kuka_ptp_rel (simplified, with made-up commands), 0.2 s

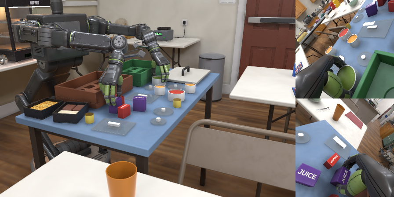R joints 91 13 -99 49 -116 93 -73, 650 -203 50, -2 5 -100, 34 -94 -6, 44, tips 15 17 124, 23 76 125, 6 76 125, -10 40 64, -21 39 57. L joints 77 50 -81 98 -119 58 -145, 569 203 35, 1 0 -100, -95 30 -1, 70, tips 15 -4 124, 24 -88 126, 6 -89 125, -10 -40 66, -22 -39 59. Torso joints 320. Base. Camera 1377 -911 417, -59 74 -34, 78 62 -1

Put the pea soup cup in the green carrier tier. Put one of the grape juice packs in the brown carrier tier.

R: GRIP(28.9)
R: SET_thumb({thumb_x 0.1, thumb_y 2.0, thumb_z -1.1})
R: SET_index({index_x -0.2, index_y -3.0, index_z -1.1})
R: SET_middle({middle_x -0.9, middle_y -3.6, middle_z -1.4})
R: SET_ring({ring_x 0.0, ring_y 0.0, ring_z -2.7})
R: SET_little({little_x 0.5, little_y 0.9, little_z -1.1})
L: GRIP(52.0)
L: SET_thumb({thumb_x 1.5, thumb_y -16.5, thumb_z -2.5})
L: SET_index({index_x -0.8, index_y 8.7, index_z -0.1})
L: SET_middle({middle_x -0.2, middle_y 7.4, middle_z -1.5})
L: SET_ring({ring_x 0.1, ring_y 0.0, ring_z -1.6})
L: SET_little({little_x 0.4, little_y 0.0, little_z -1.0})
